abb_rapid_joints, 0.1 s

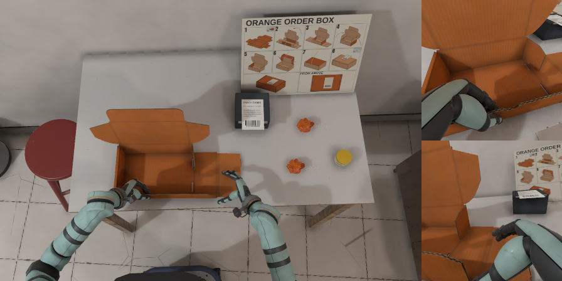R joints 0 30 -2 116 68 -55 53, 449 -210 42, 16 77 -62, 98 -21 0, 81, tips 13 -10 103, 17 90 104, 4 90 105. L joints 28 25 -30 117 64 -99 103, 430 38 53, -22 -60 -77, -93 -10 34, 0, tips 12 -34 104, 17 -42 103, 5 -48 104. Torso joints 227. Base. Camera 150 -192 1326, 34 1 -94, -3 -100 -3
T_ROB_R: MoveAbsJ [0.4,29.9,-2.0,116.1,68.0,-55.1,53.0], vmax, fine, tool0;
T_ROB_R: g_MoveTo 80.6;
T_ROB_R: Set_thumb [12.8,-10.2,103.2];
T_ROB_R: Set_index [17.5,89.6,104.0];
T_ROB_R: Set_middle [3.6,89.6,105.4];
T_ROB_L: MoveAbsJ [28.1,24.8,-29.5,117.0,63.9,-98.5,103.4], vmax, fine, tool0;
T_ROB_L: g_MoveTo 0.0;
T_ROB_L: Set_thumb [11.5,-33.9,104.1];
T_ROB_L: Set_index [16.9,-41.8,103.3];
T_ROB_L: Set_middle [5.0,-48.2,104.0];
Set_torso [227.0];
Set_base [0.0,0.0,0.0];

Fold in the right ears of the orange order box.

T_ROB_R: MoveAbsJ [1.1,29.1,-2.6,116.4,66.5,-55.8,54.3], vmax, fine, tool0;
T_ROB_R: Set_thumb [12.8,-10.2,103.7];
T_ROB_R: Set_index [18.2,89.2,104.7];
T_ROB_R: Set_middle [3.8,89.1,105.2];
T_ROB_L: MoveAbsJ [27.9,24.7,-29.8,116.0,63.6,-98.2,102.8], vmax, fine, tool0;
T_ROB_L: Set_thumb [17.4,-64.8,87.0];
T_ROB_L: Set_index [15.7,-25.7,94.0];
T_ROB_L: Set_middle [4.3,-38.7,99.8];
